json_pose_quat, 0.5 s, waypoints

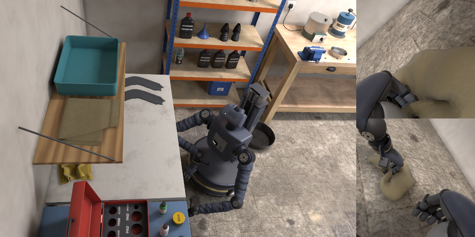R 324 -11 227, 0 1 -100, 96 27 0, 59, tips 15 10 124, 21 84 125, 4 84 125, -12 85 122, -27 87 109. L 546 162 26, 8 -4 -100, -87 49 -9, 5, tips 14 -37 123, 19 -57 125, 4 -57 125, -13 -56 122, -28 -54 109. Base. Camera 1316 750 2204, -47 -49 -73, -80 58 13
{"right": {"position": [0.324, -0.011, 0.227], "rotation": [0.001, -0.603, -0.798, -0.003], "gripper": 0.059, "thumb": [0.015, 0.010, 0.124], "index": [0.021, 0.084, 0.125], "middle": [0.004, 0.084, 0.125], "ring": [-0.012, 0.085, 0.122], "little": [-0.027, 0.087, 0.109]}, "left": {"position": [0.546, 0.162, 0.026], "rotation": [0.025, -0.502, 0.864, -0.037], "gripper": 0.005, "thumb": [0.014, -0.037, 0.123], "index": [0.019, -0.057, 0.125], "middle": [0.004, -0.057, 0.125], "ring": [-0.013, -0.056, 0.122], "little": [-0.028, -0.054, 0.109]}, "base": [0.000, 0.000, 0.000]}

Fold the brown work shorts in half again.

{"right": {"gripper": 0.060, "index": [0.021, 0.085, 0.125], "ring": [-0.012, 0.086, 0.122]}, "left": {"position": [0.543, 0.164, 0.078], "rotation": [0.021, -0.503, 0.863, -0.038], "gripper": 0.000, "thumb": [0.019, -0.070, 0.107], "index": [0.019, -0.039, 0.118], "middle": [0.004, -0.046, 0.121], "ring": [-0.013, -0.052, 0.121], "little": [-0.027, -0.053, 0.109]}}
